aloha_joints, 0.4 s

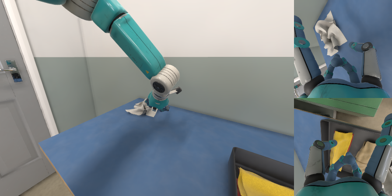R joints 31 59 -29 131 59 -101 -85, 386 -296 126, 24 0 -97, -78 60 -19, 34, tips 0 -28 123, 98 0 106, 0 20 123, 17 0 79. L joints 98 35 -125 89 -121 61 14, 583 264 77, 53 41 -74, 28 -91 -30, 36, tips 0 28 123, 98 0 107, 0 -22 124, 17 0 79. Torso joints 466. Base. Head 32 20. Camera 156 48 300, 80 49 -34, 52 -85 0
[1.707, 0.611, -2.183, 1.561, -2.118, 1.061, 0.246, 0.29, 0.000, 0.028, 0.123, 0.098, 0.000, 0.107, 0.000, -0.022, 0.124, 0.017, 0.000, 0.079, 0.539, 1.022, -0.513, 2.280, 1.029, -1.760, -1.475, 0.27, 0.000, -0.028, 0.123, 0.098, 0.000, 0.106, 0.000, 0.020, 0.123, 0.017, 0.000, 0.079, 0.466, 0.000, 0.000, 0.000, 0.551, 0.351]

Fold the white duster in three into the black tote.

[1.641, 0.830, -2.170, 1.585, -2.236, 0.779, 0.213, 0.29, 0.000, 0.028, 0.123, 0.098, 0.000, 0.107, 0.000, -0.021, 0.124, 0.017, 0.000, 0.079, 0.539, 1.022, -0.513, 2.280, 1.030, -1.759, -1.475, 0.27, 0.000, -0.029, 0.123, 0.097, 0.000, 0.106, 0.000, 0.020, 0.123, 0.017, 0.000, 0.079, 0.466, 0.000, 0.000, 0.000, 0.549, 0.351]
